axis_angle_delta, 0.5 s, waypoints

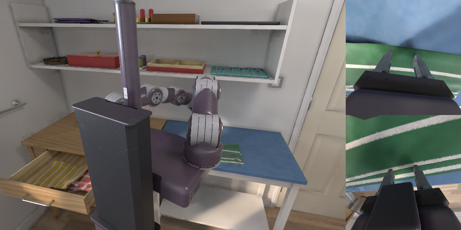R 461 -24 827, 14 6 -99, 35 -94 -1, 55. L 598 27 825, 13 3 -99, 34 -94 2, 57. Base. Camera -456 -374 1537, 78 46 -42, 51 -86 1

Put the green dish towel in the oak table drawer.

right position: 0.0 0.0 -1.3; rotation: 0.19 0.37 -0.91 0.6
left position: 0.0 0.0 -1.5
base: 0.0 0.0 0.0
